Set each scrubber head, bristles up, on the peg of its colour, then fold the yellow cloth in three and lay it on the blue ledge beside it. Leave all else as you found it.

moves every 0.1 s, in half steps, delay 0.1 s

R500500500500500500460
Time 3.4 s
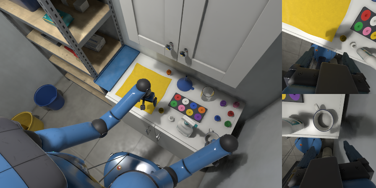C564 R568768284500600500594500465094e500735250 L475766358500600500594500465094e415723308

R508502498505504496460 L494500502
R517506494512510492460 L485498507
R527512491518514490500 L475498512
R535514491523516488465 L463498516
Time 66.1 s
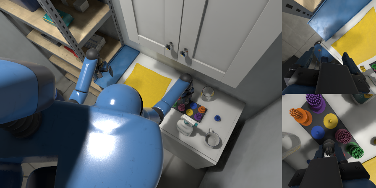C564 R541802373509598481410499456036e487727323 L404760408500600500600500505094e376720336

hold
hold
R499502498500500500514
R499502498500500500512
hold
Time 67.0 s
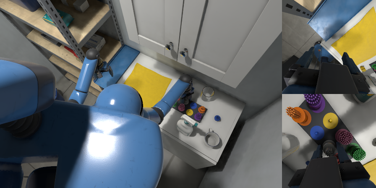C564 R541803372509598481410499456048e487727323 L404760408500600500600500505094e376720336

R500454500
R485438494502500499500
R459436484
R434448473503500501500
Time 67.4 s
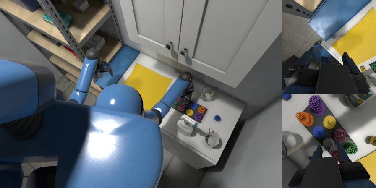C564 R537791371509598482410500455048e483730318 L404760408500600500600500505094e376720336

R416470466503502501500
R405492461503502501500
R403506460501500502500
R404516462498500501500
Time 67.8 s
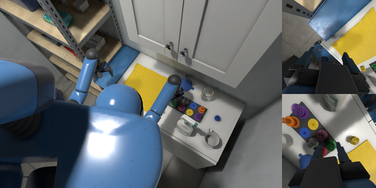C564 R517788363509598484410501456048e471733304 L404760408500600500600500505094e376720336

R406526463
R418530468496500499500
R435526475
R460518486
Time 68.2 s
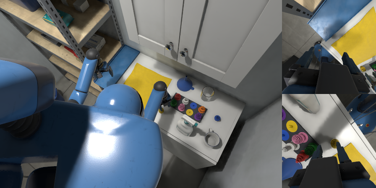C564 R499793357510598482410501456048e465733293 L404760408500600500600500505094e376720336

R484508495
hold
hold
R500524500498502501500
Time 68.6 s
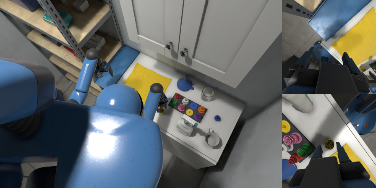C564 R497794356509598482410500456048e464733292 L404760408500600500600500505094e376720336

R500548500
R500552500
R500546500
R500528500
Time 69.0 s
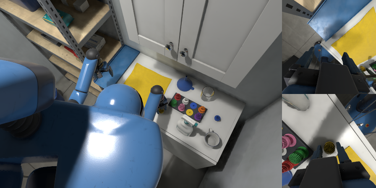C564 R497805356509598481410500457048e465733293 L404760408500600500600500505094e376720336

hold
hold
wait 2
R500500500500500500478
hold
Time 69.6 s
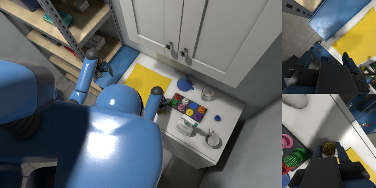C564 R497806356509598481410500457048e465733293 L404760408500600500600500505094e376720336

hold
hold
hold
hold
R502484499
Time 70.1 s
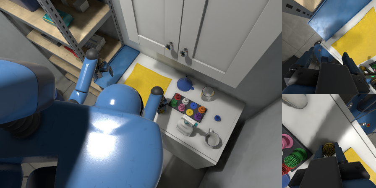C564 R497806356509598481410500457037e465733294 L404760408500600500600500505094e376720336

R506458498
R529448491
R561454480501500502500
R584462473503502501500
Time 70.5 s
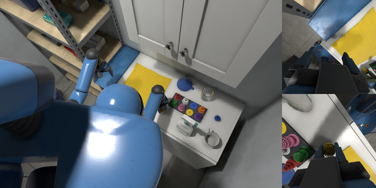C564 R502798355509598482410500457037e464733293 L404760408500600500600500505094e376720336

R593468470
R597474475
R599480482
R599494493497500497500
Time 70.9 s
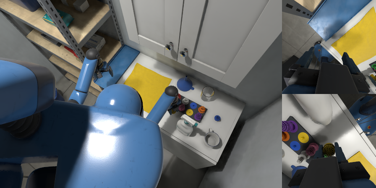C564 R522791349508598483409500457037e468734299 L404760408500600500600500505094e376720336

R599508508497498497500
R588516518
R568518520497498499500
R540514514
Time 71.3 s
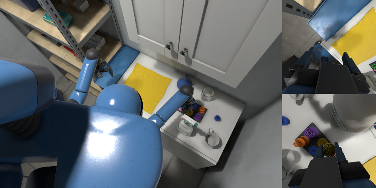C564 R542793351509598481410500457037e479732309 L404760408500600500600500505094e376720336

R517506507
hold
hold
hold
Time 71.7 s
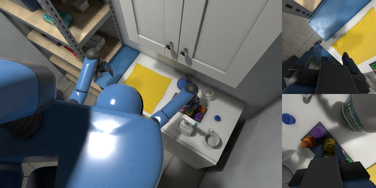C564 R546795352509598481410500456037e481731310 L404760408500600500600500505094e376720336

hold
R500516500
R500530500
R500530500
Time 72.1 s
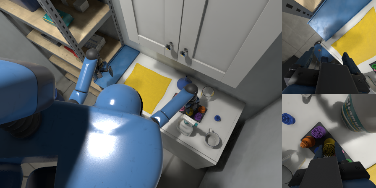C564 R546797352509598481410500456037e481731310 L404760408500600500600500505094e376720336

R500522500
R499518498
R500514500
R500508500
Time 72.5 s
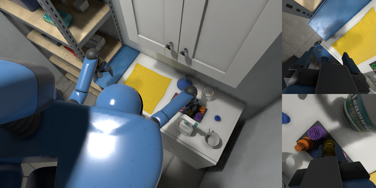C564 R546802352509598481410500456037e482731311 L404760408500600500600500505094e376720336

hold
hold
R500502500500500500514
R500502500500500500511
hold
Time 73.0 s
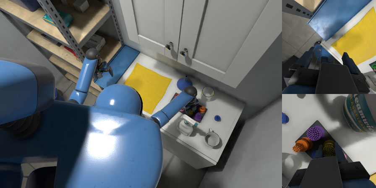C564 R546803352509598481410500456045e482731311 L404760408500600500600500505094e376720336

hold
R500484500
R500458500
R511440501501502502500
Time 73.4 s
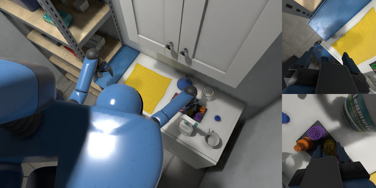C564 R546799352509598481410500456048e481731310 L404760408500600500600500505094e376720336

R528434503498506507500
R552440506495510512500
R575458509496512514500
R588480507498514513500
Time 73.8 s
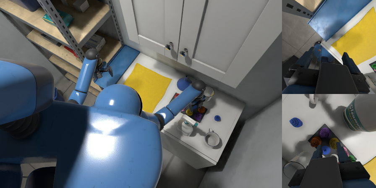C564 R557787353501598479408493462048e493727317 L404760408500600500600500505094e376720336

R592494499499514511500
R591504487504514507500
R585512477511514501500
R577522465516514497500
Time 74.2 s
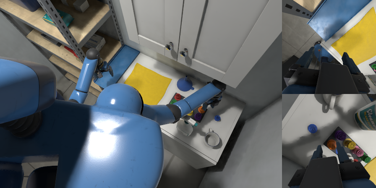C564 R577788351493598482405488472048e512717323 L404760408500600500600500505094e376720336

R567530453522514491500
R554530453523512488500
R536524463520508489500
R520514477512504492500
